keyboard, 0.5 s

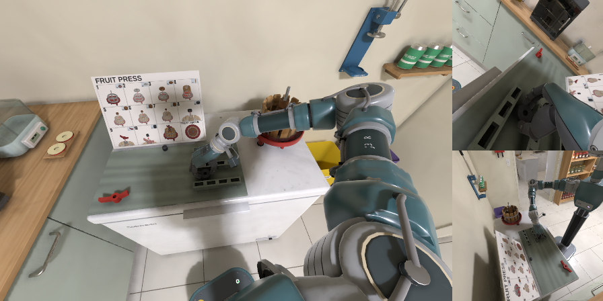R -81 563 349, -1 100 0, -98 -1 -21, 32, tips 15 23 124, 24 70 125, 6 70 125, -10 41 62, -21 39 56. Base. Camera 597, 0 77 63, 100 0 0

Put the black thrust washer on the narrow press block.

> d1 r41 x15 middle -1 0 1 ring -1 1 -4 little -1 1 -3
